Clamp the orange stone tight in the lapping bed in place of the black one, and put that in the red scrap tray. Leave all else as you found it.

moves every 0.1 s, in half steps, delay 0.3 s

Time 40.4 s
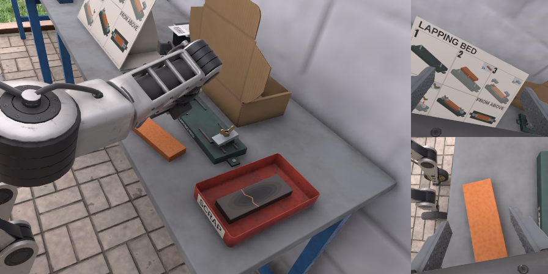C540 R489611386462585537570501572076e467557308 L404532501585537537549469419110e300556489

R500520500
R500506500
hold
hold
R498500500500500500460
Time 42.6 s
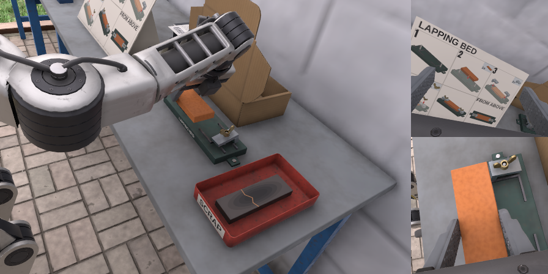C540 R505598395472585545585501552050e471555318 L404532501585537537549469419110e300556489

R546524520478502494500
R548528524474500494500
R540530520476500494500
R528530514482500496500
R518532508488502498500
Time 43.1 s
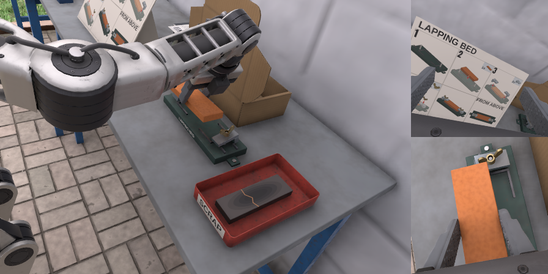C540 R512602398475590536586504551050e473554326 L404532501585537537549468419110e300556489

R508526504494502500500
R502518500
R498510502
R498504504
R496502508502500502500
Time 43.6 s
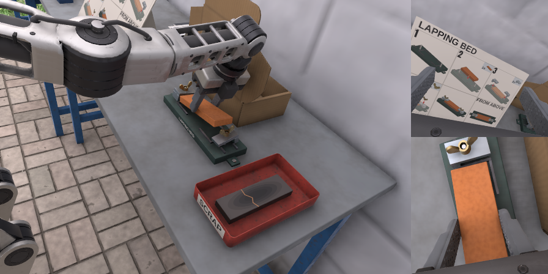C540 R517610401476594524586509550050e473553343 L404532501585537537549469419110e300556489

R494502510506500504500
R496506506512500506500
R500512500518500510500
R500516498522500512500
R502514498520500512500
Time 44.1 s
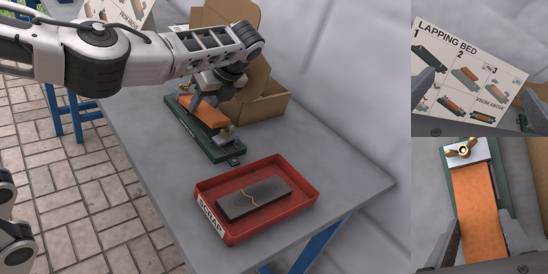C540 R516612403475593527586509550050e473555344 L404532501585537537549468419110e300556489

R504508502512500508500
R508502504506500502500
R506502504504500496500
R502502500506500490500
R500504500506500488500
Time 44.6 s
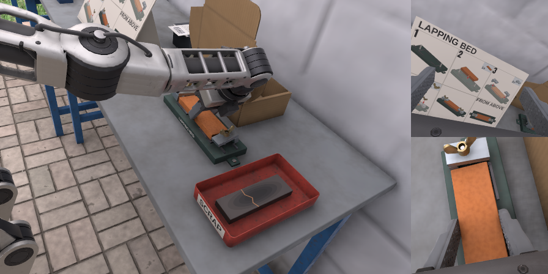C540 R517615403466585541585509551050e472558347 L404532501585537537549468419110e300556489

R500504498504500492500
R500502498502500496500
R500502496
hold
hold
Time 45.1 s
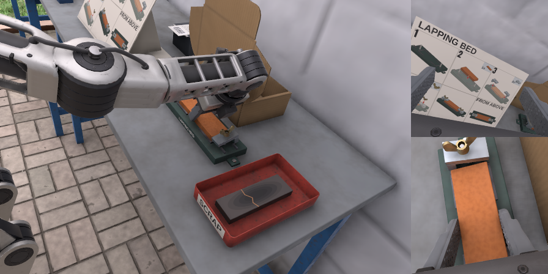C540 R517616403472585545586501552050e472560340 L404532501585537537549468419110e300556489

R500504498500500500522
hold
hold
hold
R500484500
R500456500
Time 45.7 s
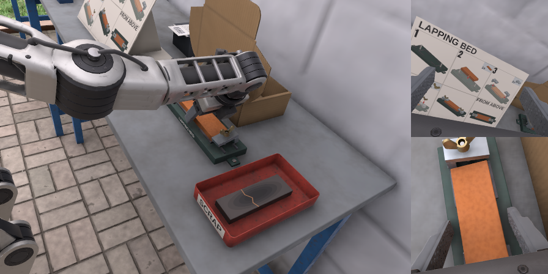C540 R517617402472585545586501552072e472560339 L404532501585537537549468419110e300556489

R504434496500512500476
R510428488500532498500
R516444480500552498500
R520476470502568498500
R524496466502578498500
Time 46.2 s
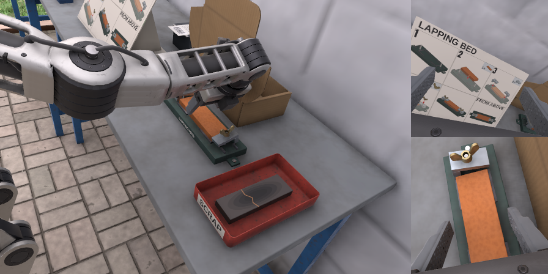C540 R518608402474585546587501549072e473557335 L404532501585537537549468419110e300556489

R524500464502580500500e482484424
R524500464500580500500e484482442
R524500460500580498500
R522500460502578498500
R522500460502576498500
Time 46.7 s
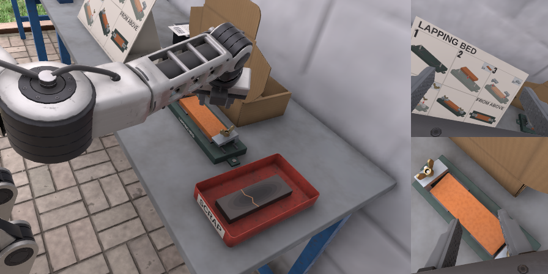C540 R523601394509585552599498486048e470554312 L404532501585537537549468419110e300556489

R518500464500568498500
R514500468500556500500
R510500478500538500500
R506500492500518500500
hold
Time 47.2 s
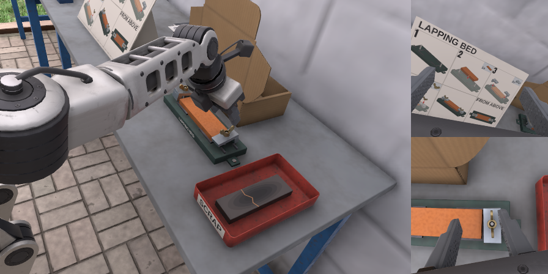C540 R529601383543584533566496425048e467552304 L404532501585537537549468419110e300556489

hold
hold
R498526500
R498550500
R500554500
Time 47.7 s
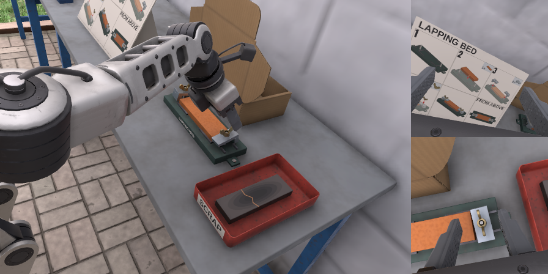C540 R531601380548584525551496414048e467552305 L404532501585537537549469419110e300556489

R500544500
R500528500
R500512498
hold
R500502500
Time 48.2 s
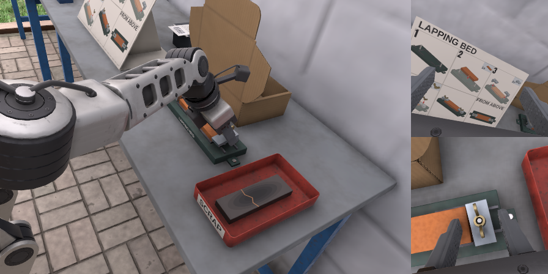C540 R530612380548584525552496414048e467556306 L404532501585537537549468419110e300556489

R500502500
R500502500500500500460
R500502500500500500460
R500502498500500500472
hold
R500500498498500506500
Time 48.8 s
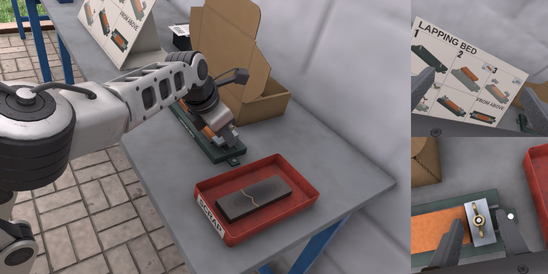C540 R530613380548584526552497414028e467556306 L404532501585537537549468419110e300556489

R500498498494500516500
R500496500490502522500
R500496500490502524500
R500496502494500518500
hold
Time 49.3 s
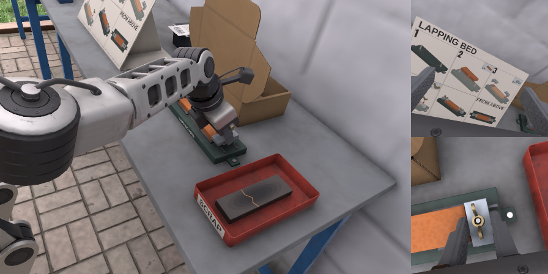C540 R530612380541588523552498414028e467556307 L404532501585537537549468419110e300556489

hold
R500498500
R500498500500500500500
hold
R500498500500522500500
R500498500500564500500
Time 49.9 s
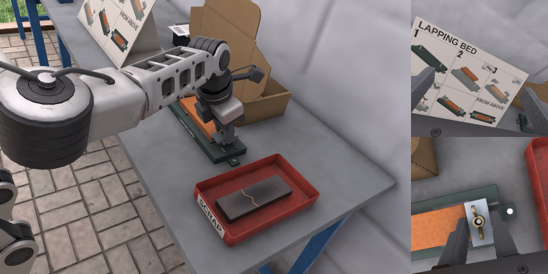C540 R530612380532593519552500414028e469555312 L404532501585537537549468419110e300556489

R500498502502592498500e512502540
R500500502504602496500
R500500500504604494500
R500498500506604496500
R500498500506596498500
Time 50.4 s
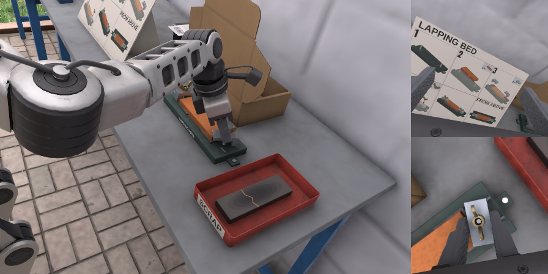C540 R530612380538593502503501400028e471556317 L404532501585537537549469419110e300556489

R500502500506578498500
R500504500504562498500
R500502500500550502500
R498504498498538508500
R498506498496524510500
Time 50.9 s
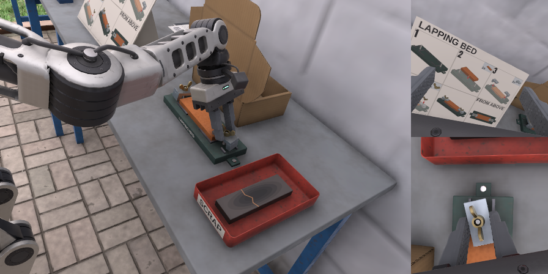C540 R530612380530592475425506434027e473558334 L404532501585537537549469419110e300556489

R498508498496510510500
R498506498498496504500
R498506498498490500500
R498506498500490500500
R500506498500492500500
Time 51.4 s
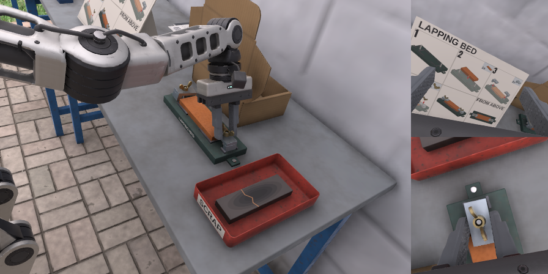C540 R531613380517593467411500454028e472558345 L404532501585537537549469419110e300556489

hold
hold
R500498498498496500500
R500492498498492500500
R502492498502482494500
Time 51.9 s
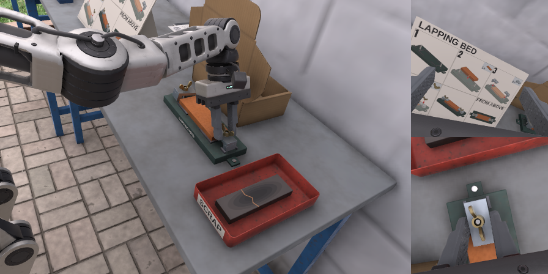C540 R530613380519593468414500449028e472558343 L404532501585537537549468419110e300556489

R500498500506478488500
R500502500504500494500
R498504500500526504500
R498506500496530510500
R498508498494518512500
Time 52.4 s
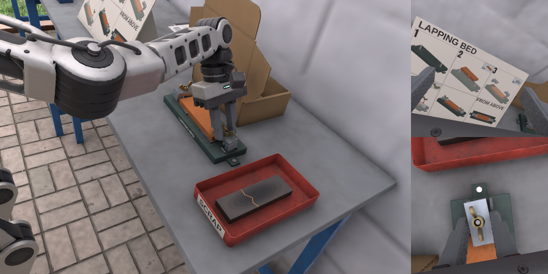C540 R530612380527592473420506440028e473558338 L404532501585537537549469419110e300556489

R498506498496502506500
R496506498500492500500
R498506498500490500500
R500508498498492502500
hold
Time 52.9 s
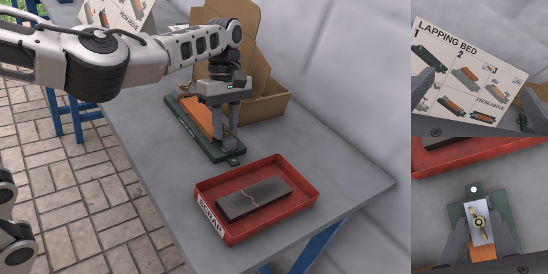C540 R530613380518593467412500452028e472558346 L404532501585537537549468419110e300556489

hold
R500506498500500500520
hold
R500502500
hold
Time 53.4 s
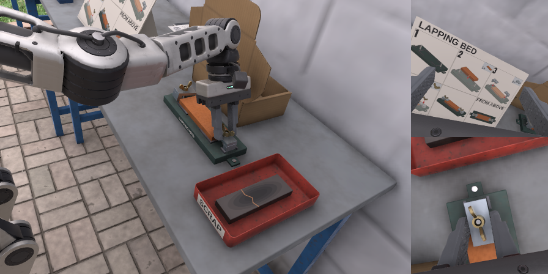C540 R530613380518593468414499449031e472558344 L403532501585537537549468419110e300556489

R498496500504498502500
R492488500536500522500
R482476500564500538500
R476476506548500526500
R470486516518500510500
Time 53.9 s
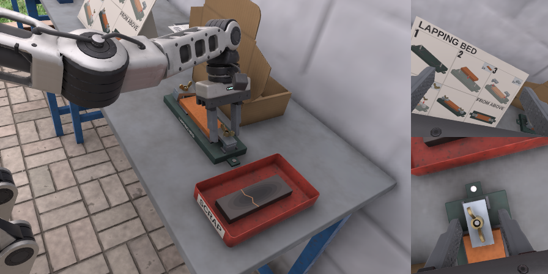C540 R530614381515595473415499448048e472558343 L404532501585537537549468419110e300556489

R462496510
R462500490
R472500472
R482500462
R488500454
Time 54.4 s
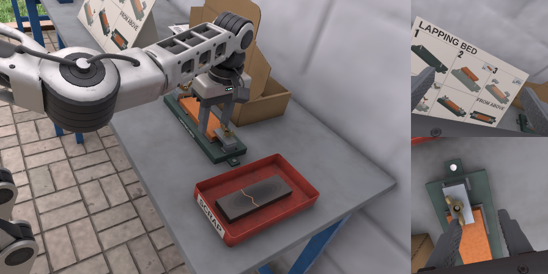C540 R522609382500600500414500448048e472559331 L404532501585537537549468419110e300556489

R492500448 L494496494
R494498448 L496494492
hold
R502502506 L502504506
hold
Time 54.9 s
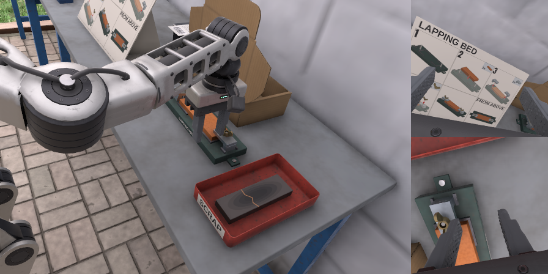C540 R520609374500600501415500448048e471559322 L404532500585537537549469419110e300556490

R500500502 L496498498
R500500500 L500500500
R496500506 L502502500
R492500516 L500500500
R498502528
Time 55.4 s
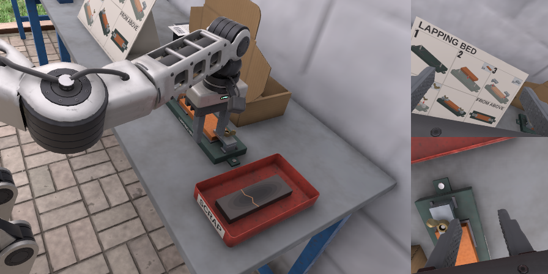C540 R520609374499600500414499448048e471559322 L403532501585537537549468419110e300556489

R514500540
R530500532
R542502508
R544502482
R536500466
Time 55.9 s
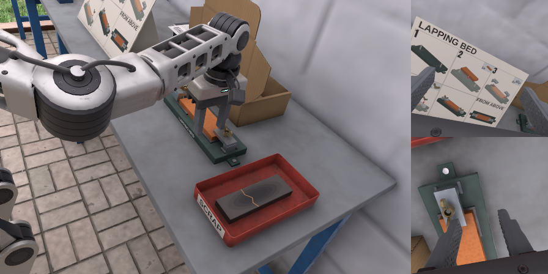C540 R521609381499600500414499448048e472559327 L404532501585537537549469419110e300556489

R516500452
R494500448
R470502466
R454502492
R452502516
